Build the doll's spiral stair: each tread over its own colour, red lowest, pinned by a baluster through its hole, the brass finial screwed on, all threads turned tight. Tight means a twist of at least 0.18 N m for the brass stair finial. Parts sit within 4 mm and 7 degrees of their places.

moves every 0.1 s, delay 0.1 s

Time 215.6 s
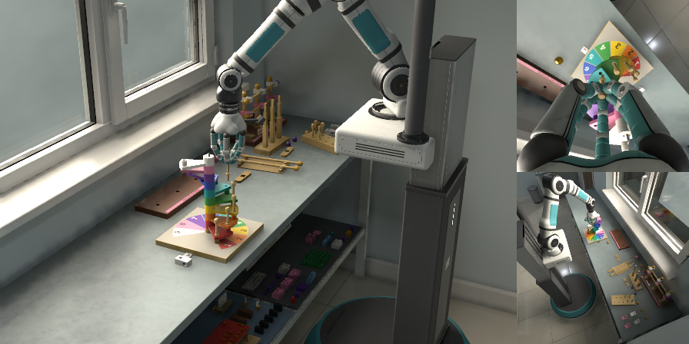C524 R475724770497600497434496425009t500487647i511497648m507510646r493510647l488497647e553595786

R501499500
hold
Ri485505491m494490493r508487491
hold
R502499502
hold
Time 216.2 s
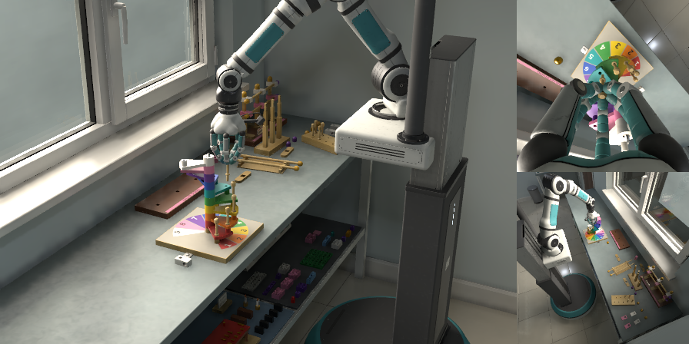C524 R475724770497600497434496425009t500487647i512497648m507510646r493510647l488496647e553595786

R502499502
hold
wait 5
R500499500
R498500500501500499500
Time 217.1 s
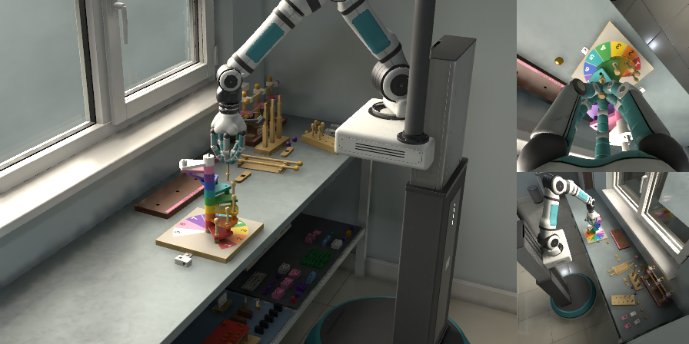C524 R475724771497600497434496425009t500487647i512497648m507510646r493510647l488496647e553595786

R497502501502500498500
R496503501502500497500
R498503501
R500504500
